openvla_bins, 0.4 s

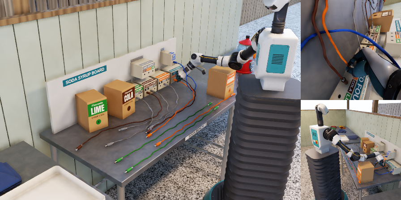R 213 -151 2554, -42 45 79, -63 49 -61, 0, tips 17 37 124, 18 55 126, 6 45 63, -10 43 56, -22 42 50. Base. Camera 1053, 1 -90 -44

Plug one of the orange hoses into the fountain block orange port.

123 125 131 128 128 128 0 128 128 128 128 128 128 128 128 128 128 128 128 128 128 128 128 128 128
